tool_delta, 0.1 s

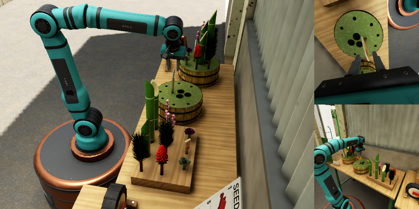R 79 701 1185, 4 98 18, -97 0 23, 35. Camera 971, 0 62 79, 100 0 0

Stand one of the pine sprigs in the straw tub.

R529489455503497513500
